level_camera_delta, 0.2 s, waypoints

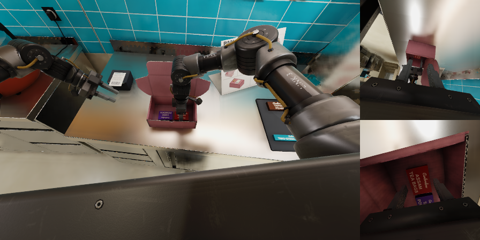R 7 613 398, 0 100 0, -4 0 -100, 67. L -307 476 405, 71 70 -3, 4 0 100, 39. Base. Camera 653, 0 87 50, 100 0 0

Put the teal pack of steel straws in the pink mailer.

R503444499500500500500 L500500499 B500500500
